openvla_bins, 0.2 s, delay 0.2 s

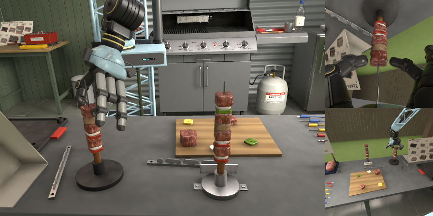R -193 9 710, -34 94 2, 67 26 -70, 47, tips 0 -36 158, 30 110 168, 0 34 160, -30 109 168. Base. Camera 1278, -5 -92 -38

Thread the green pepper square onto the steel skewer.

148 122 142 128 128 128 80 128 128 128 128 129 127 128 128 128 128 129 127 128 128 128
